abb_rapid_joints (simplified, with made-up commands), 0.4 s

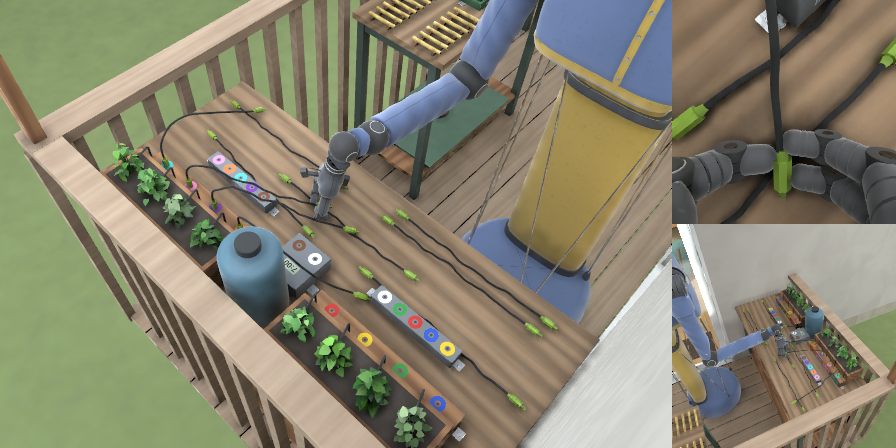R joints 1 12 2 102 9 -93 127, 679 -427 826, 18 -20 -96, -74 -68 0, 6, tips 0 -17 158, 15 7 159, -15 15 158. Torso joints 943. Base. Camera 1377 342 2195, -41 -41 -81, -70 71 0
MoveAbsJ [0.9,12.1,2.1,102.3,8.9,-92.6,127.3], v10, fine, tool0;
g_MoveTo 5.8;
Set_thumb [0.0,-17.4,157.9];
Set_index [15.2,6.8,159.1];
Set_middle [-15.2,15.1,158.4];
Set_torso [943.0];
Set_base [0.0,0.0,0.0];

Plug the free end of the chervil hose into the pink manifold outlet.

MoveAbsJ [1.2,12.6,2.5,104.9,9.2,-94.0,126.6], v80, fine, tool0;
g_MoveTo 0.0;
Set_thumb [0.0,4.9,142.8];
Set_index [15.2,-12.0,147.3];
Set_middle [-15.2,-2.9,149.4];
Set_base [-0.1,0.0,0.0];
